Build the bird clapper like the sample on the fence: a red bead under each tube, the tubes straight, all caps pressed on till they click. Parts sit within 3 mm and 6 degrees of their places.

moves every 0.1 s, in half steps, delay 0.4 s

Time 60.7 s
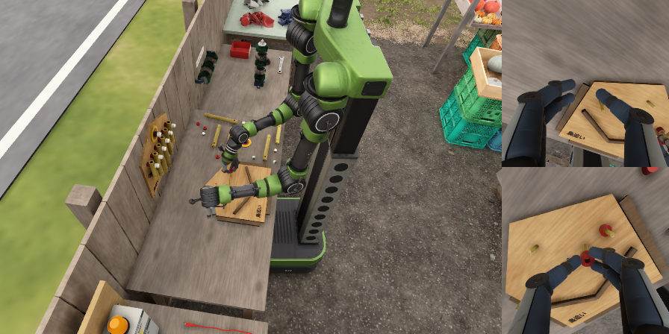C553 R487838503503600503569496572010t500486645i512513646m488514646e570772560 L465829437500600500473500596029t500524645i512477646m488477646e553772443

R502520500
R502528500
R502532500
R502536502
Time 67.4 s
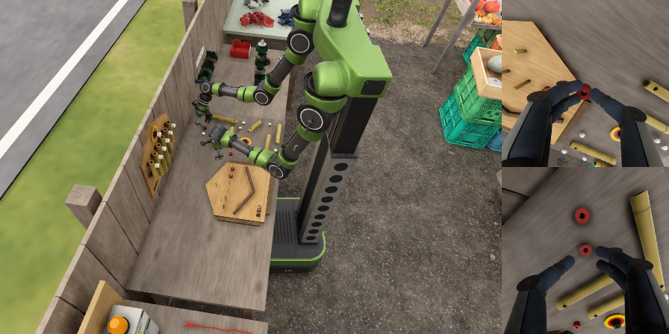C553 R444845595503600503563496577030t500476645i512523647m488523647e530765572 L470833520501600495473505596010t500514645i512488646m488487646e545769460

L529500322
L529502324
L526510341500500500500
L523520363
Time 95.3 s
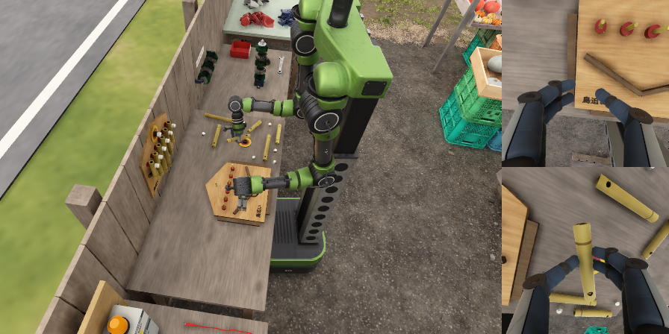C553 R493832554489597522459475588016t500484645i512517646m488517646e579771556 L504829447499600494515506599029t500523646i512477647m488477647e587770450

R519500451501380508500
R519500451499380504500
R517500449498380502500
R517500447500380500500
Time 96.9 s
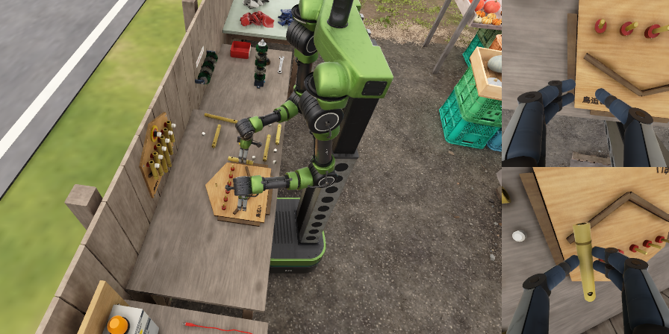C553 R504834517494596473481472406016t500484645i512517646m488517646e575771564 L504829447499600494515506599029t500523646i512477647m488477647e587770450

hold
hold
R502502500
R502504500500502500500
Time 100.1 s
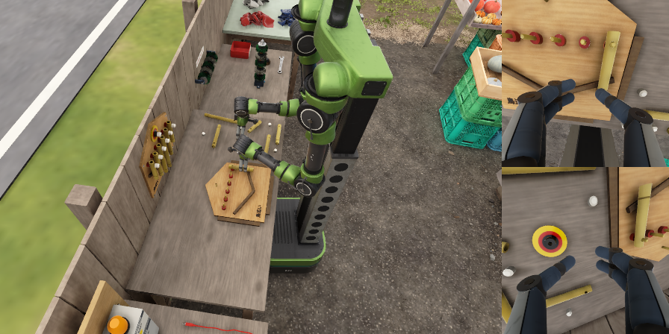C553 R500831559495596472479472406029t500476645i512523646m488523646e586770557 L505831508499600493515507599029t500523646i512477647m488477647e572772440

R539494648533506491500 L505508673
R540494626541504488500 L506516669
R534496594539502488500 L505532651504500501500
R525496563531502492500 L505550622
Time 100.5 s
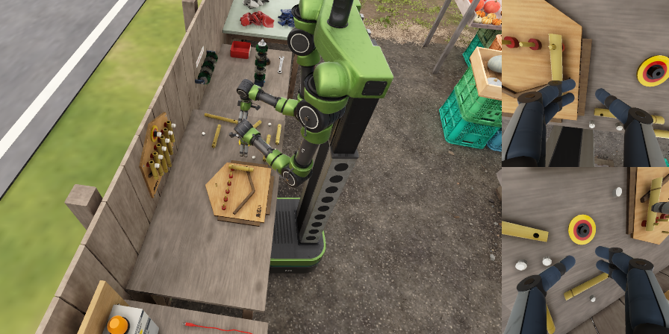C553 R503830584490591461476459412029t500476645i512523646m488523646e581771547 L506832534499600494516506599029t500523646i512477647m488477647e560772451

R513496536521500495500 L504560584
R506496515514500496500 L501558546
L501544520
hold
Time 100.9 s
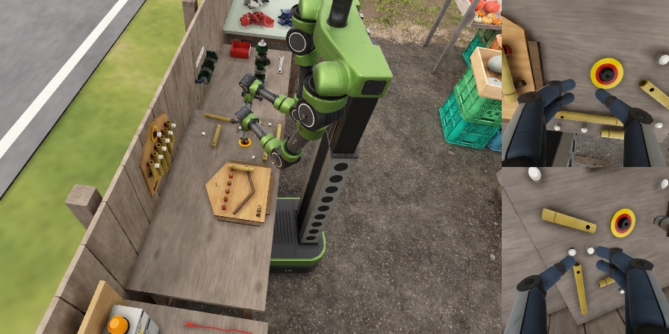C553 R509829605494598479472478406029t500476645i512523646m488523646e576771547 L506835561499600494516506599029t500523646i512477647m488477647e549768471

hold
hold
hold
hold
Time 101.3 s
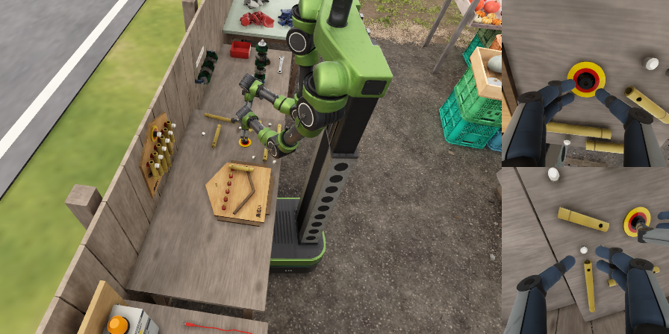C553 R510829608496599487472486405029t500476645i512523646m488523646e577771547 L506844569499600495516505599029t500523646i512477647m488477647e545763482

hold
R502500498
hold
R503500495
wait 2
R502498498
hold
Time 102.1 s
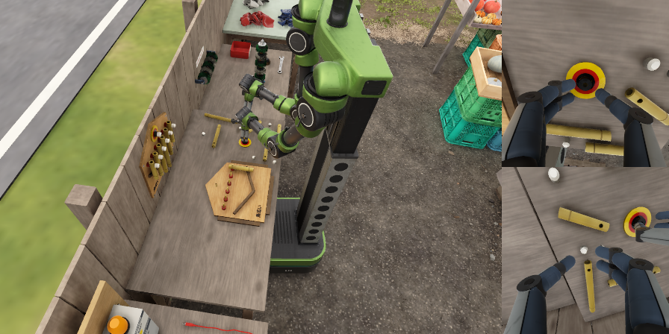C553 R510829608496599487472486405029t500476645i512523646m488523646e577771547 L506845569499600496516505599029t500523646i512477647m488477647e544763482

L500502498
L500514500
L500526500
L500532502498500500500
L500532502t500495500i500505500m500506500
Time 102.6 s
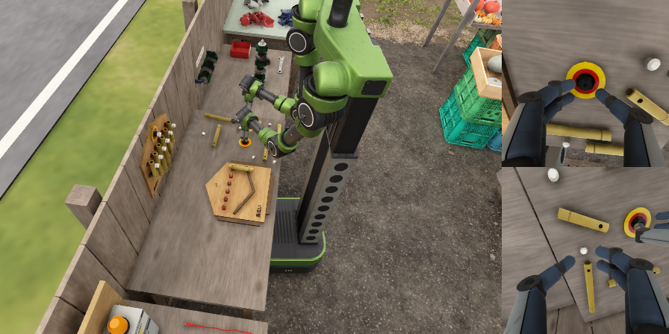C553 R510829608496599487472486405029t500476645i512523646m488523646e577771546 L506845569499600496516505599029t500523646i512477647m488477647e544763482

L502524500
L502518498t500495500i500505500m500506500
Lt500495500i500505500m500506500
Lt500495500i500505500m500506500
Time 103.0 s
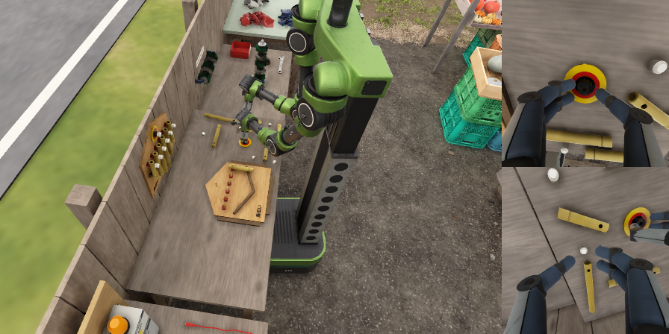C553 R510829608496599487472486405029t500476645i512523646m488523646e577771547 L506849570499600495516505599029t500523646i512477647m488477647e543762484

Lt500495500i500501500m500501500
Lt500499499i500502499m500503498
Lt500494497i500506497m500507497
L502500498t500490495i500510496m500512496
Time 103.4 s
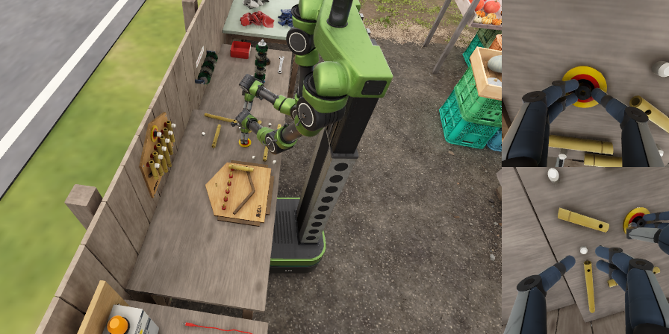C553 R510829608496599487472486405029t500476645i512523646m488523646e577771547 L506851570499600495516505599018t500517646i512482647m488482647e542761486

L501482496t500488495i500511496m500513496
R498500498 L501456494
R480508501502500500500 L495418482500498500500m500511496
R456522506504500499500 L486396462500496500500
R419542512510500499500 L469404426500490500500
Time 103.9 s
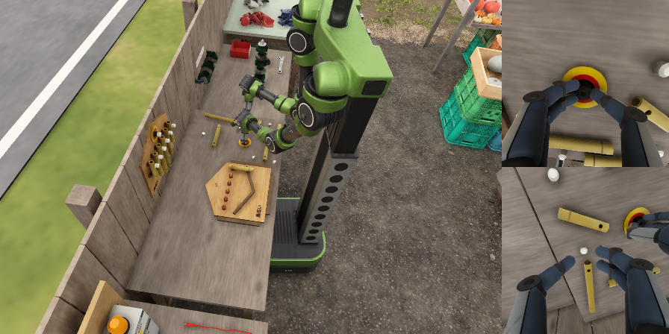C553 R510829608496599487472486405029t500476645i512523646m488523646e577771547 L506851570499600495516505599015t500515645i512483646m488483647e542761486

R389558516514500496500 L452428392500486500500
R375564518516500496500 L438460365498480500500
R383558517514500496500 L432480352498478500500
R407546513510500499500 L432494348498476500500
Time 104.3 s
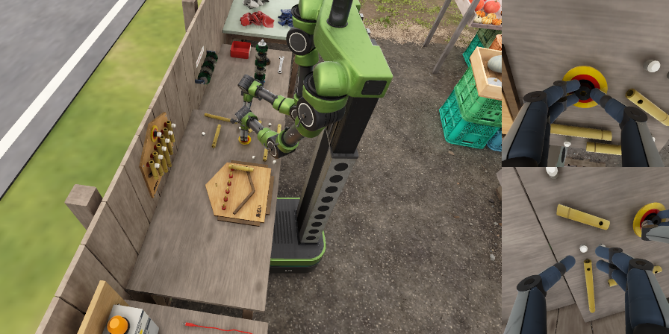C553 R508831608497599488472487405029t500476645i512523646m488523646e575771548 L505842568499600495515505599014t500515645i512484646m488484647e545764480

R437530509 L434498346498474500500
R466516503 L436498348498474500500
R486506500 L436498348496474501500
L434498348496474501500
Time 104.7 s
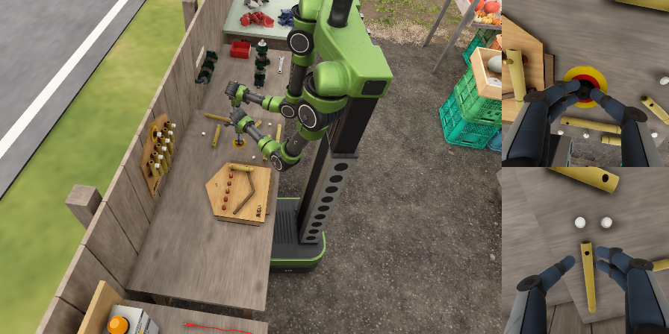C553 R489841611499600495471495404029t500476645i512523646m488523646e561772558 L496833549499600495506505600014t500515645i512484646m488484647e549769466

L432500348498476500500
L432502348498476500500
L435508356498480500500
L446522376498484500500
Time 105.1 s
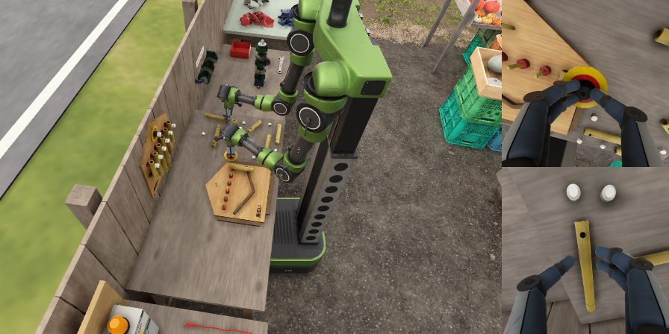C553 R481845613499600497471497404029t500476645i512523646m488523646e553772561 L485832525501600495491505599014t500515645i512484646m488484647e553771455

L458538403498488500500
L475548439
L488544469
L496530488
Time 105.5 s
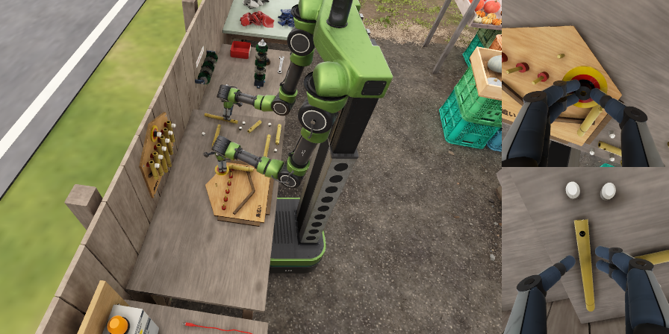C553 R481845613499600497471497404029t500476645i512523646m488523646e553772561 L474833501502600494478506597014t500515645i512484646m488484647e555772450

hold
hold
hold
R502500500502500500500
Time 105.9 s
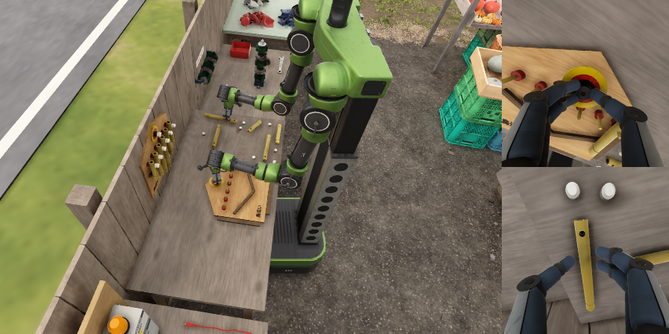C553 R481845613499600497471497404029t500476645i512523646m488523646e553772561 L469839489502600494473507596014t500515645i512484646m488484647e554772449

R500514500 L500500502
R498528502
R498538502 L500504502
R498538502t500503500i500496500m500496500 L500508500
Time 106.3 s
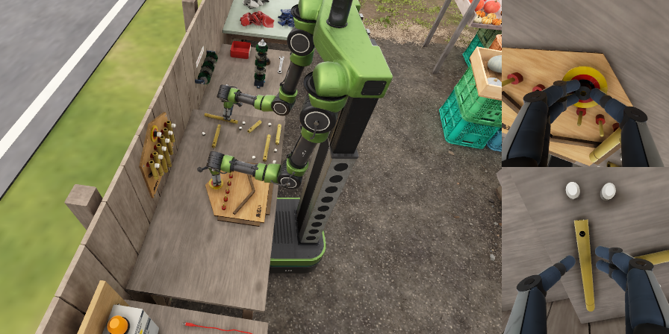C553 R481845613499600497471497404029t500476645i512523646m488523646e553772561 L468841488502600493473507596014t500515645i512484646m488484647e554772449

R500530500t500504500i500495500 L502510500
R500520500m500496500 L502512500
Rt500504500i500495500m500496500 L502518500
Rt500501500i500499500m500499500 L502522500
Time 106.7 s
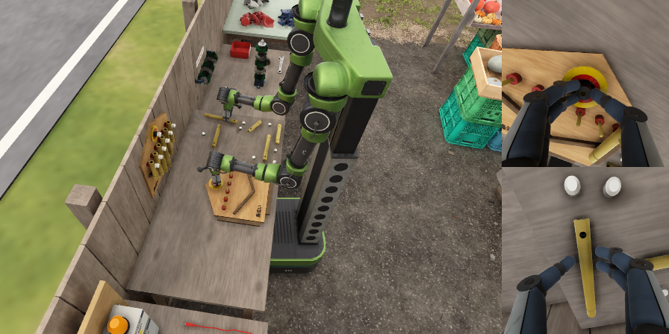C553 R480849613499600498471498404029t500476645i512523646m488523646e552772562 L468842489502600493473507596014t500515645i512484646m488484647e553772449

Rt500505499i500496499m500497499 L502524498
Rt500509497i500493498m500493498 L502524498t500491497i500507498m500509497
Rt500512495i500490496m500491497 L502520498t500497499i500502499m500503499
R502494498 L502512500t500501500i500499500m500499500
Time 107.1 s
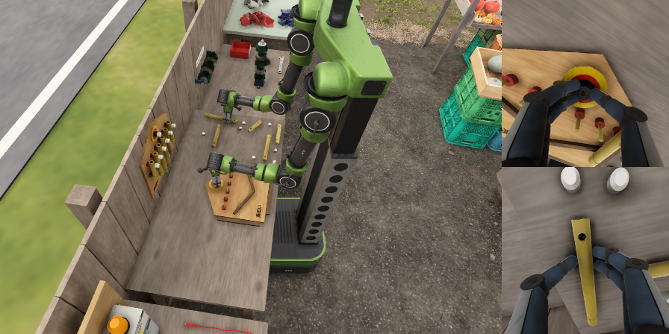C553 R480853613499600498471498404020t500481645i512517647m488518646e551771562 L468844489502600493473507596014t500515645i512484646m488484647e553772449

R502478498i500490496m500491497 Lt500502500i500498500m500498500
R503452495500502500500i500490497 L502498500t500503500i500497500m500497500
R504416485498510502500t500510497 L502480500t500504500i500496500m500496500
R505388465492524503500 L501458496t500506500i500495500m500495500
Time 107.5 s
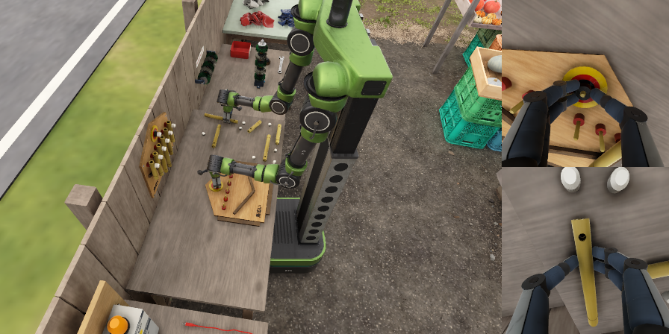C553 R480853613499600498471498404016t500483644i512516646m488517646e551771562 L468848489502600493473507596015t500516645i512483646m488483647e552772450

R511394424477546511500 L503424481500506500500i500497500
R518420384464568519500 L504404459502514502500
R524454357458586528500 L504412427504528501500
R526478345458598532500 L506438400506538501500m500500499
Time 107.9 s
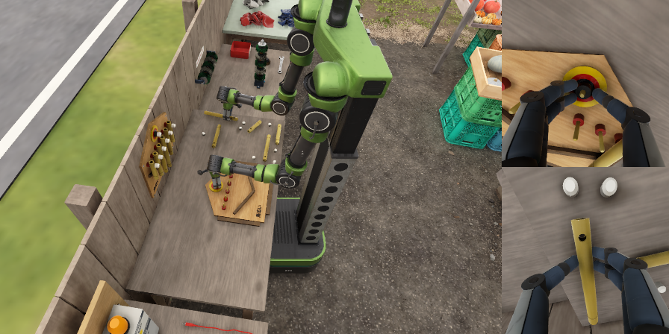C553 R480845612499600498469497405016t500483644i512516646m488517646e552772562 L468847489502600493473507596023t500520645i512480646m488480647e552772450

R526492343466606533500 L507466382506544499500
R524498345476612530500 L507480380506544499500
R523500351485614524500 L506486386506540499500
R522500357490614516500 L505490396506534499500
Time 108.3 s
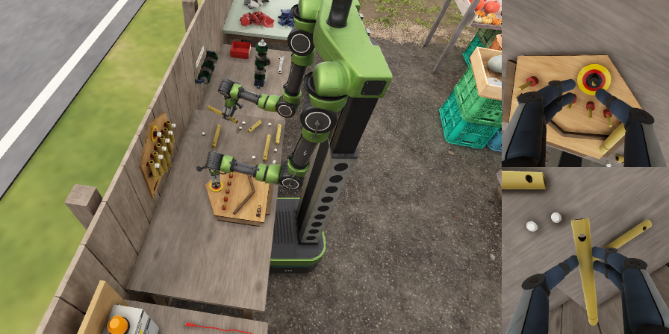C553 R482832595484597483439477425016t500483645i512516646m488517646e559772558 L468834482501600495482505598029t500524645i512477647m488477647e555772448

R523500363495612507500 L504492415504526499500
R521502366496610501500 L503494435502516500500
R519502366495612493500 L502496459500510500500
R519502362490614485500
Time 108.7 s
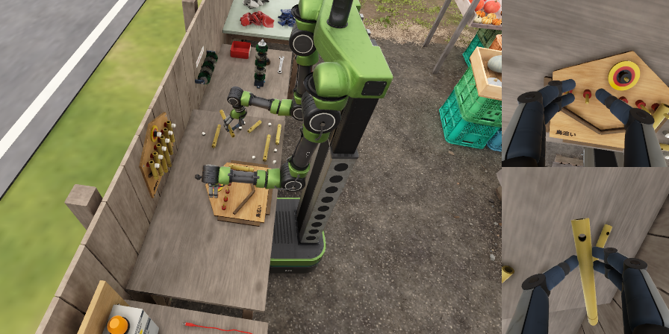C553 R485832570458590490413457475016t500483645i512516646m488517646e575772553 L469830463500600499505501600029t500524645i512477647m488477646e555772446

R518500360482614474500 L503498492
R518500360473612467500
R516500358463610467500
R516498356455610470500
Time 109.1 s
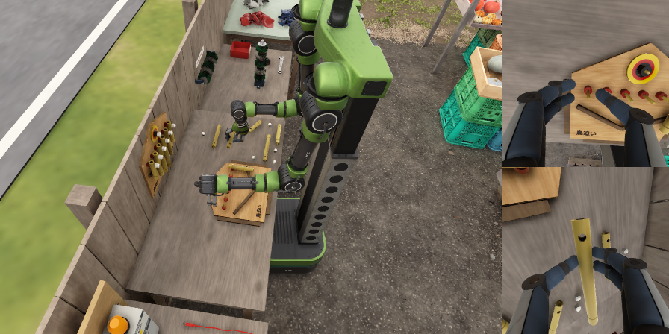C553 R487832549459590515415456530016t500483645i512516646m488517646e581771558 L469829453500600500515500599029t500524645i512477647m488477646e553772445

R519498348456608478500
R519498340466606487500
R522506343477594493500
R520514356488578498500
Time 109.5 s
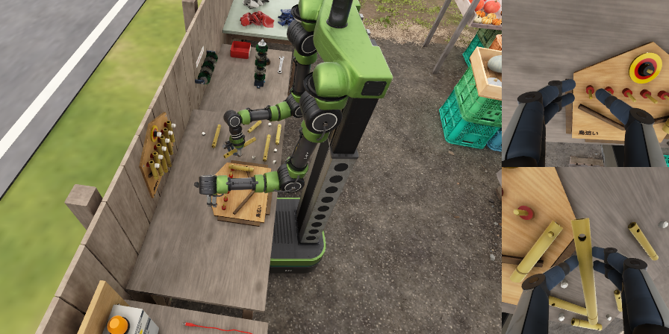C553 R490832527485597520445475580016t500483645i512516646m488517646e571772559 L469829452500600500516500599029t500524645i512477647m488477646e553772444

R516526389492554499500
R510534426496532501500
R506532461496516501500
R504522483
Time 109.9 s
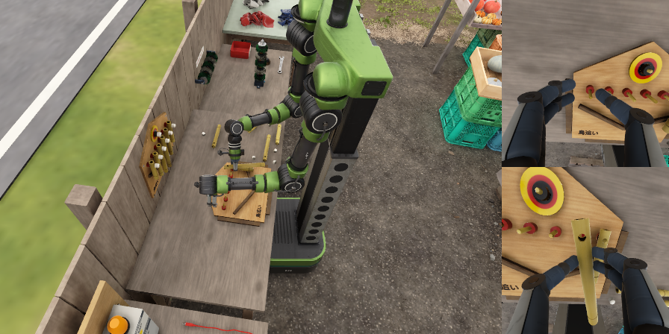C553 R493832502500600507496493600016t500483645i512516646m488517646e568772558 L470829452500600500516500599029t500524645i512477647m488477646e553772445

hold
hold
hold
hold
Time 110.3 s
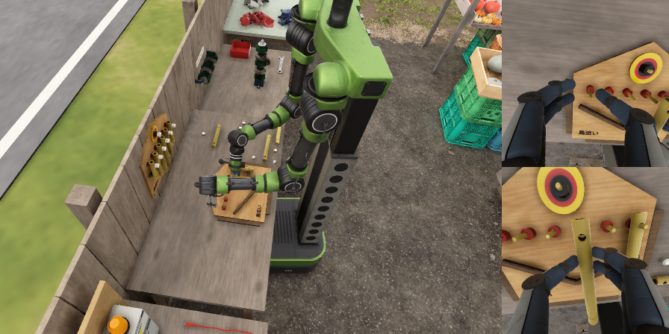C553 R494837490501600505514495599016t500483645i512516646m488517646e565772557 L470829452500600500516500599029t500524645i512477647m488477646e553772444

hold
hold
R502498502
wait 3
R502502502500502500500
R502504502500504500500
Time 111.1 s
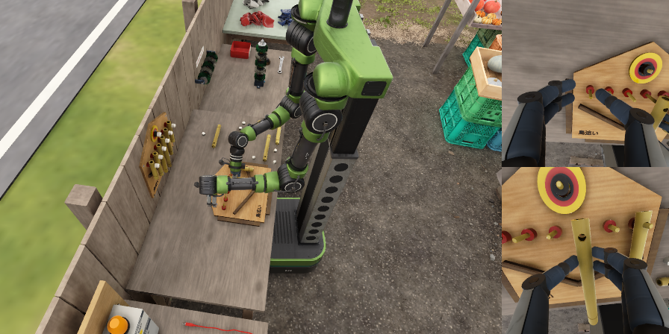C553 R494838490501600504515496599016t500483645i512516646m488517646e565772557 L470829452500600500516500599029t500524645i512477647m488477646e553772444

R503508504
R504510501
R504512501
R502514500
R502520502
R500528502
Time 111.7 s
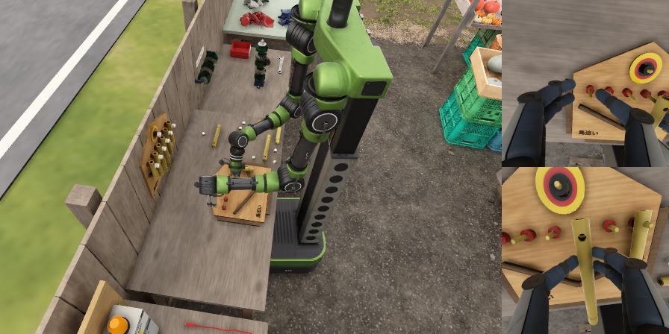C553 R494838490501600504516496599016t500483645i512516646m488517646e565772557 L470829452500600500516500599029t500524645i512477647m488477646e553772444

R502534502
R502534500t500507498i500494498m500494498
R502526500t500502499i500498499m500498499
R502516500t500499500i500501500m500501500
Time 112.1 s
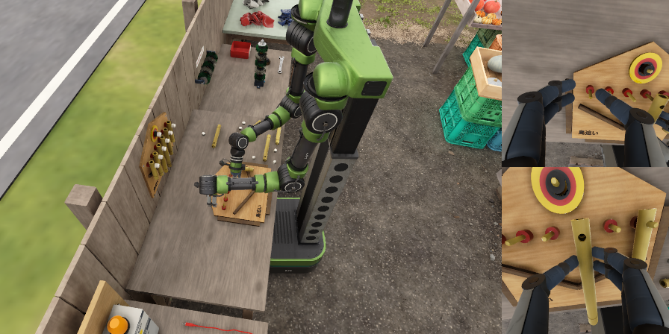C553 R495841490501600504516495599016t500483645i512516646m488517646e565772557 L470829452500600500516500599029t500524645i512477647m488477646e553772444

Rt500498500i500502500m500502500
R502498500i500502500m500502500
R502478502
R501454506500498500500t500497500i500503500m500503500
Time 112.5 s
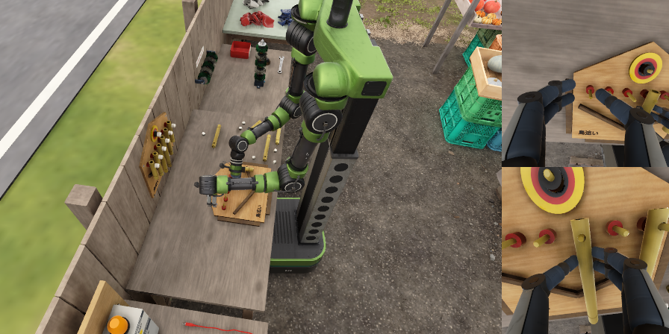C553 R495846490501600505516495599017t500482645i512516646m488517646e564772557 L470829452500600500516500599029t500524645i512477647m488477646e553772444

R490424528502488500500i500504500
R478410558504474501500t500497500m500503500
R462426598508454501500t500498500
R452456632512436500500
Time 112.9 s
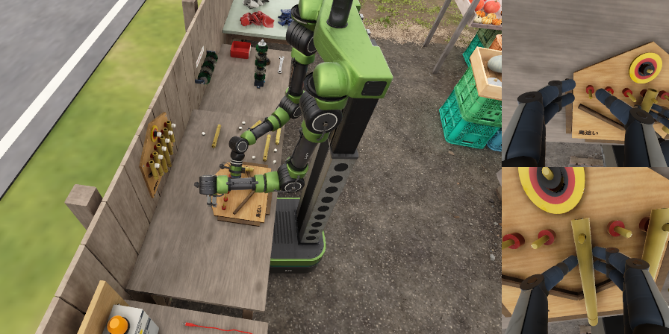C553 R495846490501600504516495599021t500481645i512518646m488519646e564772557 L470829452500600500516500599029t500524645i512477647m488477646e553772444

R443482654516418502500i500501500
R440494662519408505500
R439498664530400512500
R443500666537396521500
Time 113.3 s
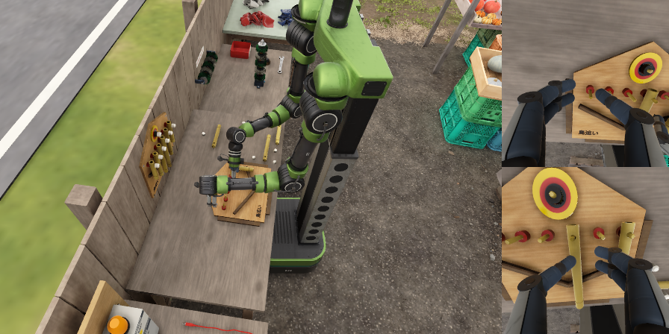C553 R492834497500600506505494600027t500477645i512522646m488522646e566772557 L470829452500600500516500599029t500524645i512477647m488477646e553772444

R443500666538396527500t500499500
R445502665532398528500
R443508666523402523500
R445518663515410518500
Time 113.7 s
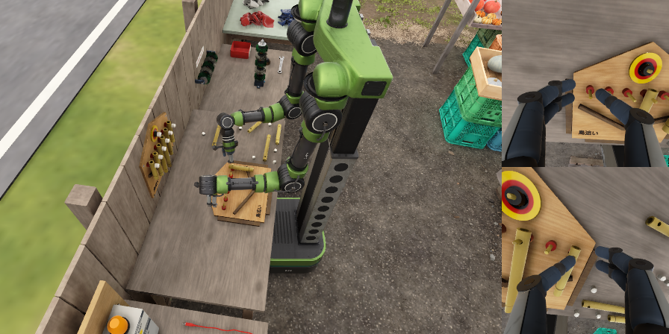C553 R482832523492599514460484590029t500477645i512523646m488522646e562772556 L469829452500600500516500599029t500524645i512477647m488477646e553772444

R452540644507424507500
R460558617504440497500
R473564577500458484500 L500500500
R484556543499474478500
